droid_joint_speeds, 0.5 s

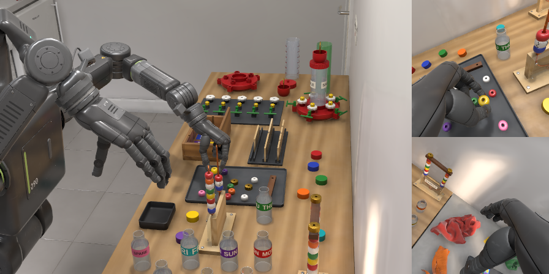R joints 133 58 -77 98 -88 103 -140, 436 -302 433, 0 0 -100, 100 0 0, 96, tips 15 -12 123, 21 106 124, 4 106 125, -13 107 122, -28 104 102. L joints 111 83 -115 120 75 -41 49, 450 302 90, -1 -34 -94, -100 1 1, 8, tips 15 -30 124, 15 -61 126, 7 -45 63, -10 -42 56, -22 -42 51. Torso joints 234. Base. Camera 745 -1081 914, -20 87 -46, 98 20 -5

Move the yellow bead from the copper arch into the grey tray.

[0.00, 0.00, 0.00, 0.00, 0.00, 0.00, 0.00, 0.00, 0.000, 0.000, 0.000, 0.000, 0.000, 0.000, 0.000, 0.000, 0.000, 0.000, 0.000, 0.000, 0.000, 0.000, 0.000, -0.13, -0.07, -0.28, -0.11, -0.30, 0.36, 0.16, 1.00, 0.000, 0.000, 0.000, 0.000, 0.000, 0.000, 0.000, 0.000, 0.000, 0.000, 0.000, 0.000, 0.000, 0.000, 0.000, 0.001, 0.000, 0.000, 0.000]
